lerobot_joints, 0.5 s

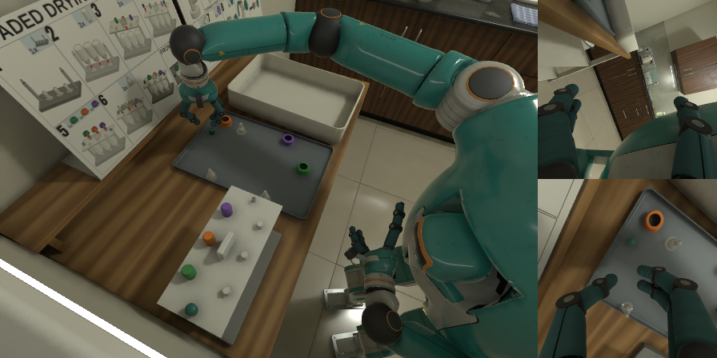R joints 86 69 -63 66 -99 92 8, 586 -447 115, 3 -16 -99, -99 -13 -1, 26, tips 0 -22 145, 12 21 146, -12 21 146. L joints 2 -1 -31 120 72 -83 88, 159 -140 45, -31 -94 -12, -40 1 92, 126, tips 0 75 145, 12 -74 147, -12 -74 147. Torso joints 451. Base. Camera 472 116 630, -8 -56 -82, -100 8 4
{"right_j1.pos": 86.0, "right_j2.pos": 69.1, "right_j3.pos": -63.4, "right_j4.pos": 66.1, "right_j5.pos": -98.6, "right_j6.pos": 91.7, "right_j7.pos": 8.4, "right_grip.pos": 21, "right_thumb_x.pos": 0.0, "right_thumb_y.pos": -22.4, "right_thumb_z.pos": 145.2, "right_index_x.pos": 11.5, "right_index_y.pos": 21.2, "right_index_z.pos": 146.4, "right_middle_x.pos": -11.5, "right_middle_y.pos": 20.9, "right_middle_z.pos": 146.1, "left_j1.pos": 2.0, "left_j2.pos": -0.7, "left_j3.pos": -31.4, "left_j4.pos": 120.5, "left_j5.pos": 71.5, "left_j6.pos": -82.6, "left_j7.pos": 87.6, "left_grip.pos": 100, "left_thumb_x.pos": 0.0, "left_thumb_y.pos": 75.1, "left_thumb_z.pos": 145.4, "left_index_x.pos": 11.5, "left_index_y.pos": -74.1, "left_index_z.pos": 146.5, "left_middle_x.pos": -11.5, "left_middle_y.pos": -74.1, "left_middle_z.pos": 146.5, "t1.pos": 451.1, "forward.pos": 0.0, "left.pos": 0.0, "turn_left.pos": 0.0}

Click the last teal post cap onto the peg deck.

{"right_j1.pos": 81.4, "right_j2.pos": 69.0, "right_j3.pos": -64.5, "right_j4.pos": 59.7, "right_j5.pos": -100.5, "right_j6.pos": 84.9, "right_j7.pos": -0.3, "right_grip.pos": 21, "right_thumb_x.pos": 0.0, "right_thumb_y.pos": -21.8, "right_thumb_z.pos": 145.2, "right_index_x.pos": 11.5, "right_index_y.pos": 21.9, "right_index_z.pos": 146.3, "right_middle_x.pos": -11.5, "right_middle_y.pos": 21.0, "right_middle_z.pos": 146.1, "left_j1.pos": 2.0, "left_j2.pos": -0.7, "left_j3.pos": -31.4, "left_j4.pos": 120.5, "left_j5.pos": 71.6, "left_j6.pos": -82.6, "left_j7.pos": 87.5, "left_grip.pos": 100, "left_thumb_x.pos": 0.0, "left_thumb_y.pos": 75.2, "left_thumb_z.pos": 145.4, "left_index_x.pos": 11.5, "left_index_y.pos": -74.1, "left_index_z.pos": 146.5, "left_middle_x.pos": -11.5, "left_middle_y.pos": -74.1, "left_middle_z.pos": 146.5, "t1.pos": 451.1, "forward.pos": 0.0, "left.pos": 0.0, "turn_left.pos": 0.0}
